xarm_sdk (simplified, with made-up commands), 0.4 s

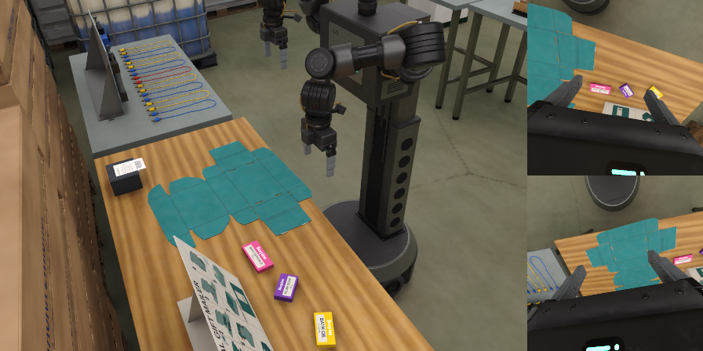R 386 -59 446, -1 0 -100, 0 100 0, 110. L 495 401 339, 0 0 -100, 0 100 0, 110. Base. Camera 1043 1284 1117, -31 -72 -62, -89 44 -7
right.set_servo_cartesian([386.0, -58.8, 445.7, -179.9, -0.3, -180.0])
right.set_gripper_position(850)
left.set_servo_cartesian([495.3, 400.9, 338.9, -179.9, -0.2, -180.0])
left.set_gripper_position(850)
base.move(0.0, 0.0, 0.0)

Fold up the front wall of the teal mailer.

right.set_servo_cartesian([381.6, -60.9, 447.4, -180.0, -0.1, -180.0])
left.set_servo_cartesian([492.9, 398.5, 341.2, -180.0, 0.0, -180.0])
base.move(19.4, 0.3, 1.8)
